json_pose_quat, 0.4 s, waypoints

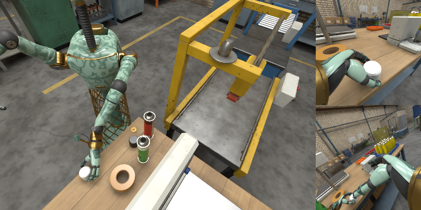R 458 -298 307, 35 88 -33, 93 -36 4, 81, tips 13 -10 103, 18 89 104, 3 90 105. L 589 -42 35, 39 -59 -71, -84 -55 0, 62, tips 13 -2 105, 18 -77 106, 4 -76 105. Camera 826 193 793, -61 15 -78, 14 99 7
{"right": {"position": [0.458, -0.298, 0.307], "rotation": [0.316, -0.665, -0.471, -0.486], "gripper": 0.081, "thumb": [0.013, -0.010, 0.103], "index": [0.018, 0.089, 0.104], "middle": [0.003, 0.090, 0.105]}, "left": {"position": [0.589, -0.042, 0.035], "rotation": [0.182, 0.813, -0.439, 0.337], "gripper": 0.062, "thumb": [0.013, -0.002, 0.105], "index": [0.018, -0.077, 0.106], "middle": [0.004, -0.076, 0.105]}}

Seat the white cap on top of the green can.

{"right": {"rotation": [0.316, -0.664, -0.472, -0.486]}, "left": {"position": [0.589, -0.043, 0.035], "rotation": [0.182, 0.813, -0.439, 0.338], "gripper": 0.050, "thumb": [0.013, -0.008, 0.105], "index": [0.018, -0.073, 0.106], "middle": [0.004, -0.068, 0.105]}}
